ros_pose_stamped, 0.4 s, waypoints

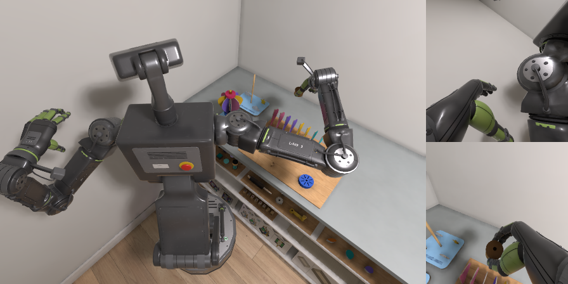R 334 -527 245, 29 30 -91, 74 -67 1, 30, tips 16 23 125, 24 68 125, 6 68 125, -10 43 56, -22 42 50. L 9 342 374, 69 14 -71, -73 17 -66, 96, tips 15 12 123, 21 -106 124, 4 -106 125, -13 -107 122, -28 -104 102. Base. Camera -441 -162 879, 61 3 -79, 0 -100 -4
right_pose: {position: {x: 0.3338, y: -0.5265, z: 0.2447}, orientation: {x: -0.894, y: -0.395, z: -0.196, w: 0.081}}
right_gripper: {position: 0.0304}
right_thumb: {thumb_x: 0.0157, thumb_y: 0.0226, thumb_z: 0.1246}
right_index: {index_x: 0.0242, index_y: 0.0684, index_z: 0.1252}
right_middle: {middle_x: 0.0064, middle_y: 0.0678, middle_z: 0.1254}
right_ring: {ring_x: -0.0100, ring_y: 0.0433, ring_z: 0.0557}
right_little: {little_x: -0.0218, little_y: 0.0419, little_z: 0.0505}
left_pose: {position: {x: 0.0085, y: 0.3421, z: 0.3737}, orientation: {x: -0.614, y: 0.692, z: -0.188, w: 0.329}}
left_gripper: {position: 0.0960}
left_thumb: {thumb_x: 0.0150, thumb_y: 0.0120, thumb_z: 0.1231}
left_index: {index_x: 0.0211, index_y: -0.1057, index_z: 0.1242}
left_middle: {middle_x: 0.0040, middle_y: -0.1062, middle_z: 0.1253}
left_ring: {ring_x: -0.0125, ring_y: -0.1069, ring_z: 0.1215}
left_little: {little_x: -0.0281, little_y: -0.1044, little_z: 0.1022}
base: {forward: 0.0000, left: 0.0000, turn_left: 0.000}

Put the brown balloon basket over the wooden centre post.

right_pose: {position: {x: 0.4448, y: -0.4240, z: 0.2450}, orientation: {x: -0.893, y: -0.395, z: -0.198, w: 0.081}}
right_gripper: {position: 0.0159}
right_thumb: {thumb_x: 0.0169, thumb_y: 0.0356, thumb_z: 0.1217}
right_index: {index_x: 0.0234, index_y: 0.0620, index_z: 0.1237}
right_middle: {middle_x: 0.0061, middle_y: 0.0614, middle_z: 0.1234}
right_ring: {ring_x: -0.0103, ring_y: 0.0427, ring_z: 0.0560}
right_little: {little_x: -0.0213, little_y: 0.0414, little_z: 0.0514}
left_pose: {position: {x: 0.0086, y: 0.3422, z: 0.3738}, orientation: {x: -0.615, y: 0.692, z: -0.188, w: 0.328}}
base: {forward: -0.0001, left: -0.0001, turn_left: 0.000}
